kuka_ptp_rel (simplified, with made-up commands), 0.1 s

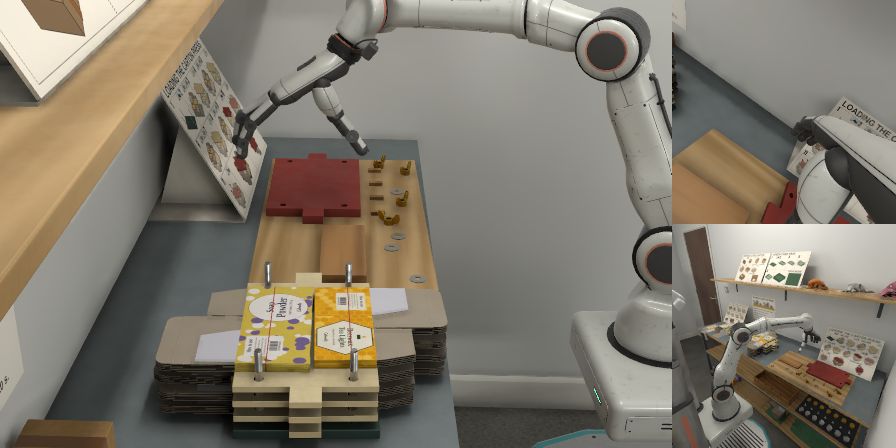R joints 27 17 76 5 68 -53, 683 -201 161, -3 8 -100, 100 4 -2, 136, tips 21 -42 160, 30 174 159, 5 174 161, -18 175 155, -41 170 127. Torso joints 273. Base. Camera 622 1372 759, 0 -91 -42, -100 0 1

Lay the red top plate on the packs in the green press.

PTP_REL {A1 2.19, A2 1.19, A3 -1.51, A4 0.54, A5 0.72, A6 -1.77}
